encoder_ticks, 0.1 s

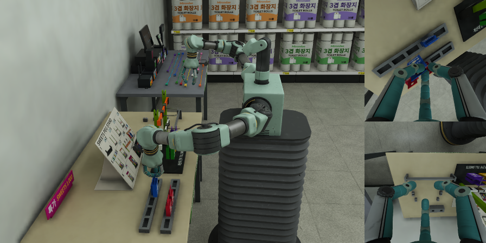R joints 136 73 -122 96 146 -120 -2, 423 -478 315, 4 5 -100, 44 90 6, 44, tips 0 -30 147, 26 15 147, -26 15 146. L joints 112 62 -122 101 -89 77 -79, 472 330 174, 2 -30 -95, 6 -95 30, 6, tips 0 16 147, 8 -5 147, -7 -4 147. Torso joints 344. Base. Camera 117 1583 1052, 16 -89 -44, -99 -16 -3
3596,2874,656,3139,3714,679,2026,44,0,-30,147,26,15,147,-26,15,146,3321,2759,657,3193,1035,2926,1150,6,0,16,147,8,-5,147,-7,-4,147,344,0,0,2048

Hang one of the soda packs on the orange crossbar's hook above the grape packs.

3596,2874,656,3138,3714,680,2025,44,0,-30,147,26,15,146,-26,16,147,3361,2729,683,3303,1010,2934,1300,0,0,16,147,4,-5,145,-4,-3,146,344,0,0,2048
